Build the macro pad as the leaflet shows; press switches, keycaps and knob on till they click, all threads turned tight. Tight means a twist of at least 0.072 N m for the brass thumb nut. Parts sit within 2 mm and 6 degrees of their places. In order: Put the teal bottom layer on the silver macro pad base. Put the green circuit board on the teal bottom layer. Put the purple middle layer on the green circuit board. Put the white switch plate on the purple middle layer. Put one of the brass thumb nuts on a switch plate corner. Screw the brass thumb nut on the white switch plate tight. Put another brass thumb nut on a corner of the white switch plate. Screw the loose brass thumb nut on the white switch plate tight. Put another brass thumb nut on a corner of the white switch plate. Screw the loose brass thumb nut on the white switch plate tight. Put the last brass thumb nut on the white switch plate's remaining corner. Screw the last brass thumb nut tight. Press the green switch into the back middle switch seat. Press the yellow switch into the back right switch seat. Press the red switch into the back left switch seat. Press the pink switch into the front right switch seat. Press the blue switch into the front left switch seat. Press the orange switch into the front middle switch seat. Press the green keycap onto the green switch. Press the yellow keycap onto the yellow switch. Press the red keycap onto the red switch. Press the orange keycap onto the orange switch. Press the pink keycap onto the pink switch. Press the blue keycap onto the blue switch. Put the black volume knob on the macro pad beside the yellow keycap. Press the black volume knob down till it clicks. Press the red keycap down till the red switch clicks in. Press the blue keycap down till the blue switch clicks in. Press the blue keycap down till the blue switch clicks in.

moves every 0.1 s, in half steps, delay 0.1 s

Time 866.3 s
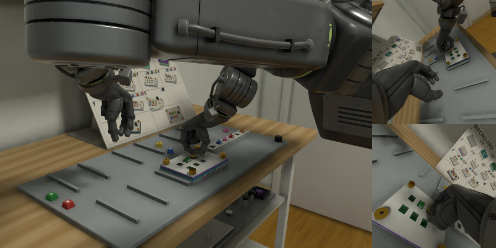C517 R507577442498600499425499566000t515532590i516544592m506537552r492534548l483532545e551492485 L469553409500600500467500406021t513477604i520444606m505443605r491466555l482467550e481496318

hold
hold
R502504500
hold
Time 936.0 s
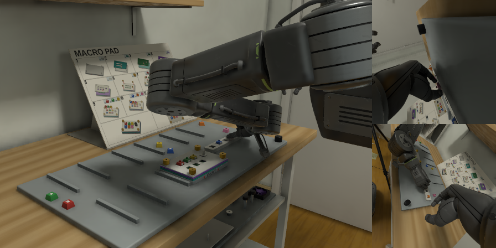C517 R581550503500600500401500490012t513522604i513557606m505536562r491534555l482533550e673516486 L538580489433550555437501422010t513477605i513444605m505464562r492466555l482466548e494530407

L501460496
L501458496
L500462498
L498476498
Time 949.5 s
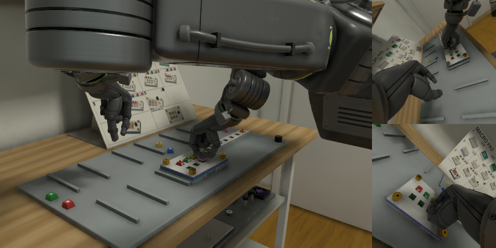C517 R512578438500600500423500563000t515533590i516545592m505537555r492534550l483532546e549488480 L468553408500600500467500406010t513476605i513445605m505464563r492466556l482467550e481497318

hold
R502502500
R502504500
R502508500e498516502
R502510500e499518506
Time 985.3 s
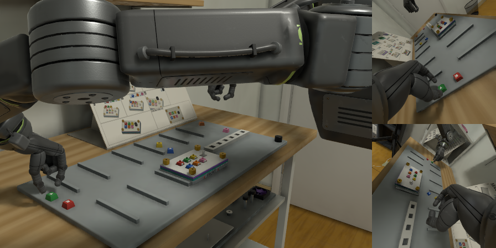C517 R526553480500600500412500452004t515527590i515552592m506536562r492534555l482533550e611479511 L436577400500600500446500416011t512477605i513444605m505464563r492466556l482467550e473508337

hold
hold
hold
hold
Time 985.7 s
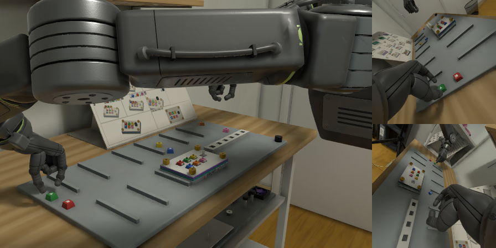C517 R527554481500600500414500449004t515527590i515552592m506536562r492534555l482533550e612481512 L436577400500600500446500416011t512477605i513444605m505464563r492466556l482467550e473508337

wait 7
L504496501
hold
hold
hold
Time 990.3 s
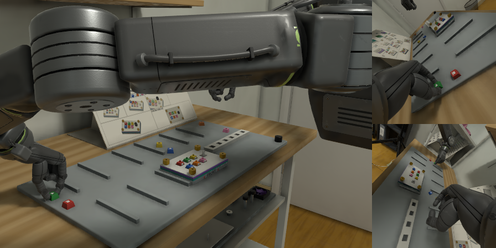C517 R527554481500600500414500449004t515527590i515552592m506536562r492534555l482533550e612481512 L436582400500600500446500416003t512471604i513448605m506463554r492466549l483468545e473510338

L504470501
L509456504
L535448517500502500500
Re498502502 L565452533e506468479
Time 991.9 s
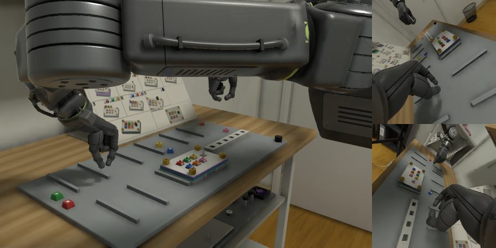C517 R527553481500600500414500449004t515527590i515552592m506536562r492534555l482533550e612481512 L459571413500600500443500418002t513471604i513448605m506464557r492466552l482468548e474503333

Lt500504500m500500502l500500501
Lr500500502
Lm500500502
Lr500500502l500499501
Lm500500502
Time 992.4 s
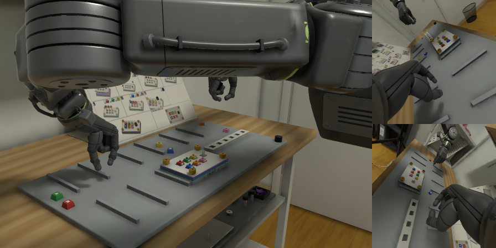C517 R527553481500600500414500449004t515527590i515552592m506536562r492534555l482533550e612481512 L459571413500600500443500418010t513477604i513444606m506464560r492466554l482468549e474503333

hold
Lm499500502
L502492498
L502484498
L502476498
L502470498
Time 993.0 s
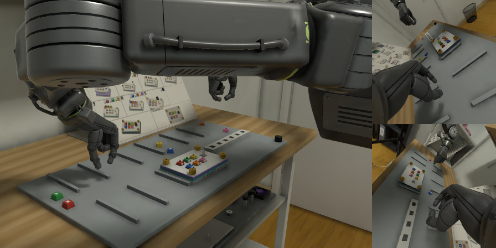C517 R527553481500600500414500449004t515527590i515552592m506536562r492534555l482533550e612481512 L459570413500600500443500418010t513477604i513444606m505464562r492466555l482467550e474503333

L502474500
hold
hold
L500498498
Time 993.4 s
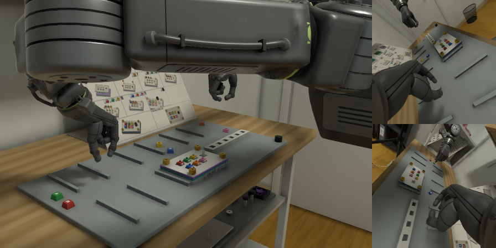C517 R527553481500600500414500449004t515527590i515552592m506536562r492534555l482533550e612481512 L459566413500600500443500418010t513477604i513444606m505464562r492466555l482467550e475502332

hold
hold
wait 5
L485504491
L467512479500498500500
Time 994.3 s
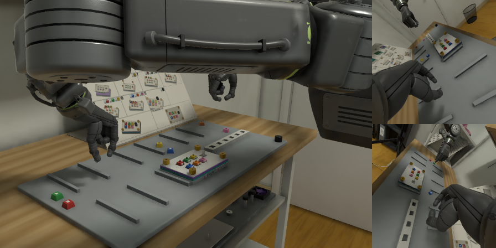C517 R527553481500600500414500449004t515527590i515552592m506536562r492534555l482533550e612481512 L459566413500600500443500418010t513477604i513444606m505464562r492466555l482467550e475502332

L438526461500496500500
L419534447500494500500
L413538444500494500500e493520513
L422536450e494516519
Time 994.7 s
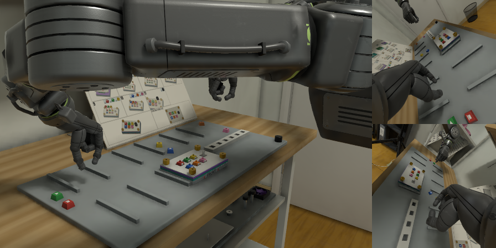C517 R527553481500600500414500449004t515527590i515552592m506536562r492534555l482533550e612481512 L450570408500600500444500417010t513477604i513444606m505464562r492466555l482467550e474504332

L444530465500496502500
L465526479
L486516489
hold
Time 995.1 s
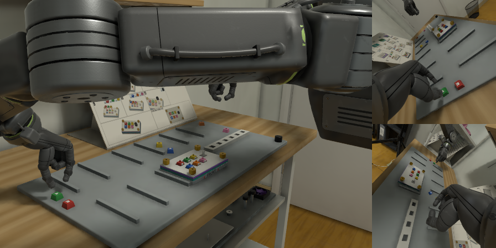C517 R527553481500600500414500449004t515527590i515552592m506536562r492534555l482533550e613481512 L439576401501600500446501416010t513477604i513444606m505464562r492466555l482467550e474507334

L500500498
hold
hold
hold
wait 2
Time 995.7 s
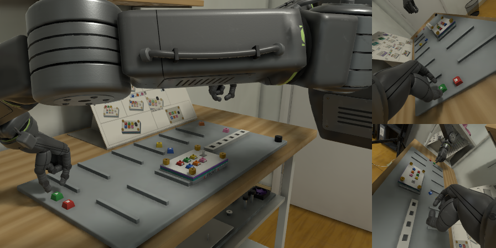C517 R527553481500600500414500449004t515527590i515552592m506536562r492534555l482533550e613481512 L438577401500600500446500416010t513477604i513444606m505464562r492466555l482467550e474508335

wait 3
L502512500
L504524501500502500500
L504528501
L502524498
hold
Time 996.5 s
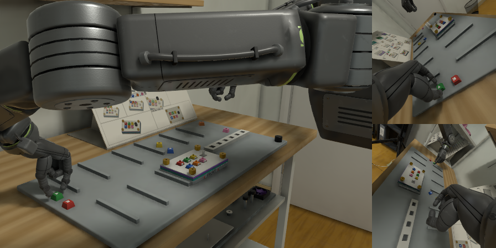C517 R527553481500600500414500449004t515527590i515552592m506536562r492534555l482533550e613481512 L438580401500600500446500416010t513477604i513444606m505464562r492466555l482467550e473509336

hold
hold
hold
Lt500495500i501506500
hold
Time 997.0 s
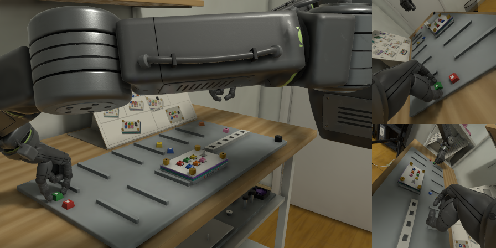C517 R527553481500600500414500449004t515527590i515552592m506536562r492534555l482533550e613481512 L438582401500600500446500416010t513477604i513444606m505464562r492466555l482467550e473510336

Li501506500
L502500500t500496500i501507499
Lt500497499i500506498
Lt500492497i501510496m500500498r500500498l500500498
Lt501488496i502513495m501500497
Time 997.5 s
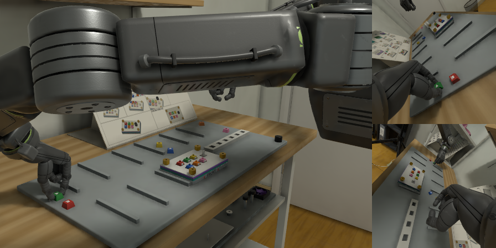C517 R527553481500600500414500449004t515527590i515552592m506536562r492534555l482533550e613481512 L438582401500600500446500416005t513474605i513450606m505464563r492466555l482467550e473510336

Li502511496r500500497l501500498
Lt501488496i502511496m500500497l501500498
Lm500500497r500500498
Lr500500498l500500498
hold
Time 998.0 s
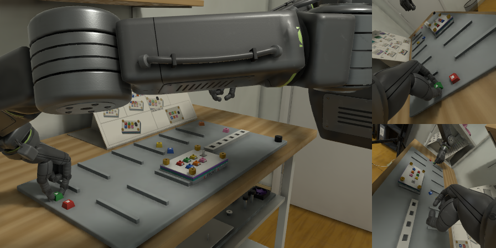C517 R527553481500600500414500449004t515527590i515552592m506536562r492534555l482533550e613481512 L438582401500600500446500416003t513473604i514450605m505464558r492466552l483467547e473510336

Lm500500497r499500498l500500498
hold
Lr500500498l501501500
hold
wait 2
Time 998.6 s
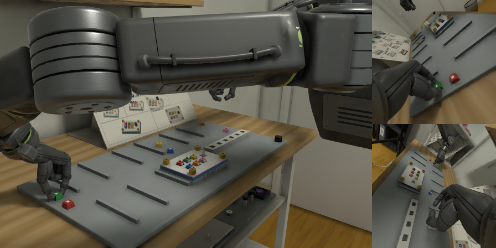C517 R527553481500600500414500449004t515527590i515552592m506536562r492534555l482533550e613481512 L438582401500600500446500416003t513473604i514450605m506464555r492467549l483468545e473510336

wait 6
L502494498
L502486498
L504470501
L509456504
L531448516
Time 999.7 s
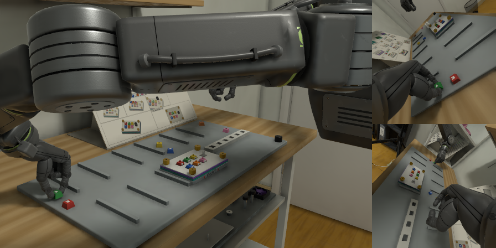C517 R527553481500600500414500449004t515527590i515552592m506536562r492534555l482533550e613481512 L438580401500600500446500416003t513473604i514450605m506464555r492467549l483468545e473509335

L559450532500502500500e503472482
Re496496499 L586464548500504500500e505474487
L603480557500506500500e500480498
L612492561500506498500e499488504
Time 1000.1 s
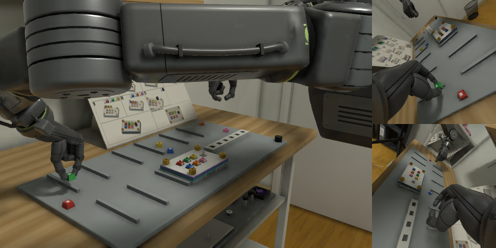C517 R527553481500600500414500449004t515527590i515552592m506536562r492534555l482533550e612481512 L446572405499600500445500417003t513473604i514450605m506464555r492467549l483468545e474505332

L614496563500506498500e495490515
L616496564500506498500e494486521
L616498564502506498500e491484533
L616498564502506498500e488486540
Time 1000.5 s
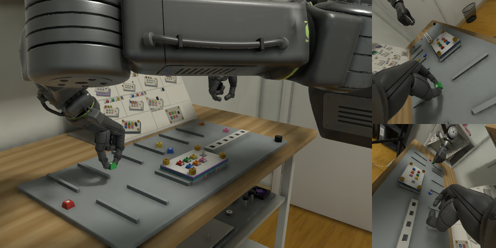C517 R527553481500600500414500449004t515527590i515552592m506536562r492534555l482533550e612481512 L462571414499600499443499418003t513473604i514450605m506464555r492467549l483468545e474502333

Re498504502 L616498564500506500500e488486551
L616496564500506500500e487480565
L612498561500506498500
L603498555502506498500
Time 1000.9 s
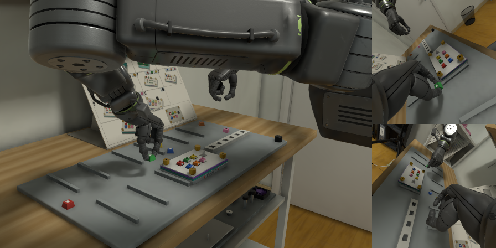C517 R527554481500600500414500449004t515527590i515552592m506536562r492534555l482533550e612481512 L484571427499600499439499420003t513473604i514450605m506464555r492467549l483468545e472499342

L590500548
L567508533
L541512520500502500500
R500500498 L521510508
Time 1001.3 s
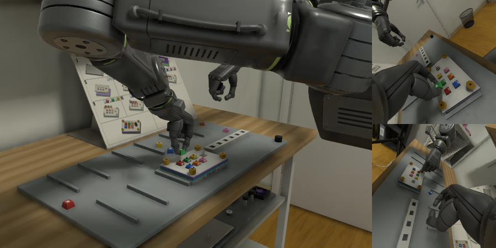C517 R527553481500600500414500449004t515527590i515552592m506536562r492534555l482533550e613482512 L500571436500600500437500422003t513473604i514450605m506464555r492467549l483468545e471496353

hold
hold
hold
hold
hold
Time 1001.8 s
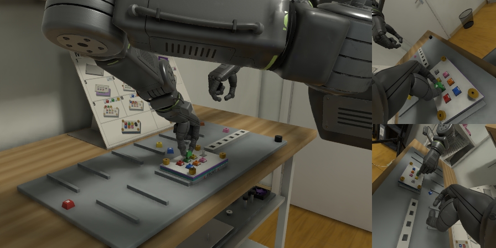C517 R527554481500600500414500449004t515527590i515552592m506536562r492534555l482533550e612482512 L503573437500600500437500422003t513473604i514450605m506464555r492467549l483468545e471496355

hold
hold
hold
L500500498
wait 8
L500500498500498500500
L502502498500492500500e501490506
L502502498502490500500
L502504500
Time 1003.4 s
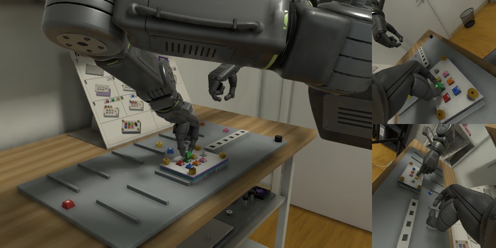C517 R527554481500600500414500449004t515527590i515552592m506536562r492534555l482533550e612482512 L502573437500600500438499422003t513473604i514450605m506464555r492467549l483468545e471496355

L502504500500496500500
L502506498
hold
L500504498
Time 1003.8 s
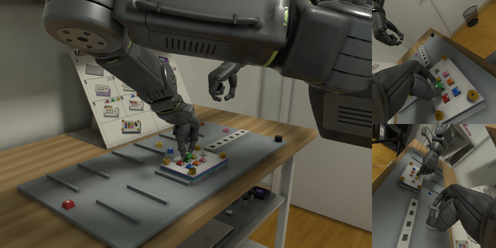C517 R527554481500600500414500449004t515527590i515552592m506536562r492534555l482533550e612481512 L502574437500600500441500419003t513473604i514450605m506464555r492467549l483468545e471495356

L500504498
hold
hold
hold
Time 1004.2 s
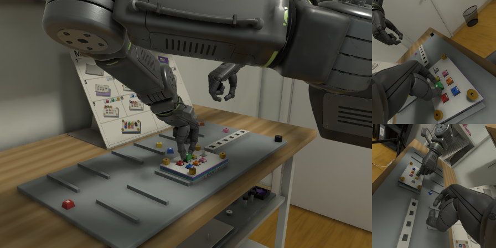C517 R527554481500600500414500449004t515527590i515552592m506536562r492534555l482533550e612481512 L502575437500600500441500419003t513473604i514450605m506464555r492467549l483468545e471495356

hold
L502502498
L502506498
L502510498
L500512498
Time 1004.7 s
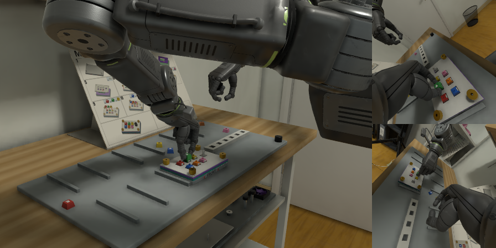C517 R527554481500600500414500449004t515527590i515552592m506536562r492534555l482533550e612481512 L502575437500600500441500419004t512473604i514450605m506464555r492467549l483468545e471496356

L500514498
L500516498
L500516498
hold
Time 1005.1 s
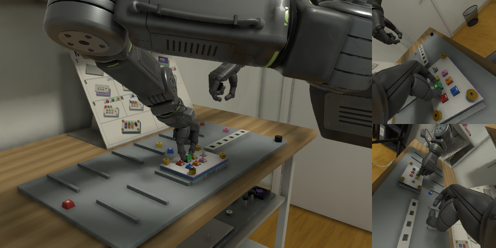C517 R527554481500600500414500449004t515527590i515552592m506536562r492534555l482533550e612481512 L503576437500600500441500419004t512473604i514450605m506464555r492467549l483468545e471496357

hold
L500508498t501491497i501508497l499500500
L500504498t500497499i500503499l499500500
L500500498t500501500i500499500l501500500
L500496498t500501500i500499500l501500500
Lt500502500i500498500
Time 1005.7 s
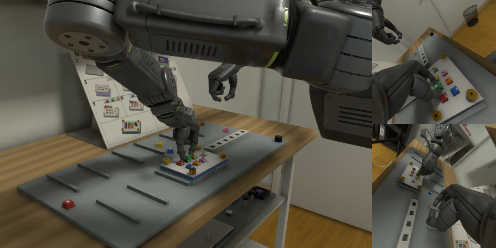C517 R527554481500600500414500449004t515527590i515552592m506536562r492534555l482533550e612481512 L503576437500600500441500419005t512474604i514450605m506464555r492467549l482468545e471496357

L500494498
L502486498i500499500
L500476502502498500500
L492468519502490500500i499498500m500500502r500500502l500500501e504476511
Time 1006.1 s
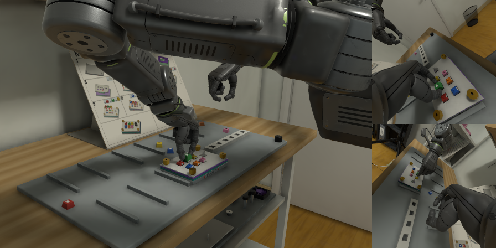C517 R527554481500600500414500449004t515527590i515552592m506536562r492534555l482533550e612481512 L502575437500600500441500419008t512476604i514448605m506464555r492467549l483468545e471496356

L480468539500476500500i499497500m500500505r500501502l500500503e505472527
L466478569500460500500t500501501r499499504l500500502e504480550
L456490591500448500500m500500504r499499503l500500502e504492562
L449500606502440500500m500499503r500500502e507502579
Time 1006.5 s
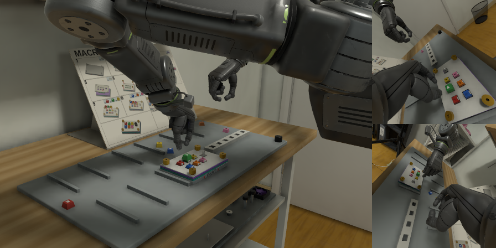C517 R527553481500600500414500449004t515527590i515552592m506536562r492534555l482533550e612481512 L499570443500600500451500413010t512476604i513445605m506464559r492467551l482468547e472492359

L445502612502436500500m500500502r500500502l500500501e514496593
L446504610502436500500m500500502l500500501
L449506602502440500500r500500502
L459516584504452501500l500499501
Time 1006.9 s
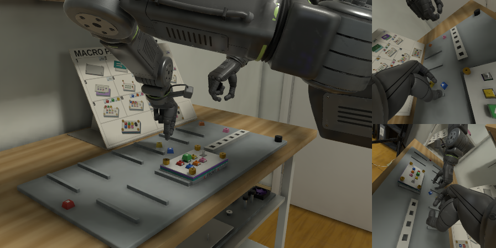C517 R527554481500600500414500449004t515527590i515552592m506536562r492534555l482533550e612481512 L490570461501600499485499401011t512477605i513444605m506464561r492466554l482468549e474491374

L470526561504464503500r500500501
L481532535504478503500
L491532515
L498522502
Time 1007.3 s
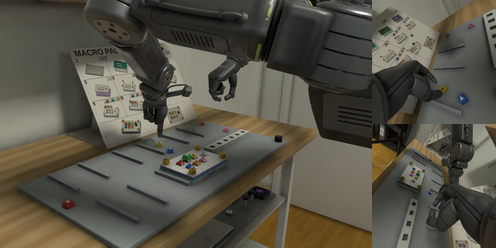C517 R527554481500600500414500449004t515527590i515552592m506536562r492534555l482533550e612481512 L484574473501600500508500400011t512477605i513444605m506464562r492466555l482467550e476494385

hold
hold
hold
hold
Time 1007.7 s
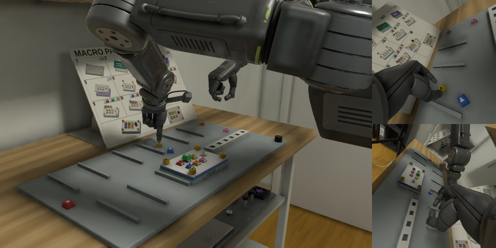C517 R527554481500600500414500449004t515527590i515552592m506536562r492534555l482533550e612481512 L484577474500600501510501400011t512477605i513444605m506464562r492466555l482467550e476497386

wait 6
L500512498498502500500
L500524498
L500528498e499528504
L502524498e498532502
